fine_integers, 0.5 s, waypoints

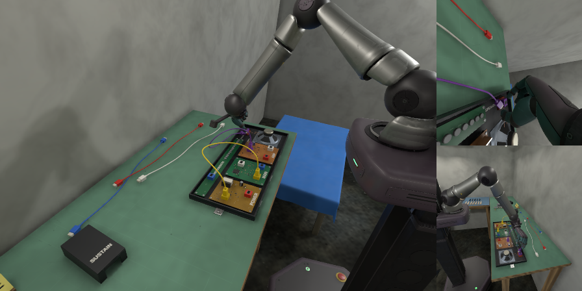R 485 -325 52, -40 -38 -83, 55 -83 12, 17, tips 15 25 124, 15 70 126, 7 44 74, -10 40 66, -21 39 59. Base. Camera 362 635 557, 19 -82 -53, -97 -25 4
48484,-32504,5241,26700,7532,-7381,1666,1489,2521,12396,1538,6996,12556,663,4378,7401,-1000,4048,6590,-2141,3910,5938,0,0,0

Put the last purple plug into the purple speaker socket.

48819,-32682,2676,24231,5901,-8837,1688,1481,2533,12396,1511,7064,12544,660,4376,7409,-1003,4049,6605,-2113,3912,5940,8,6,0
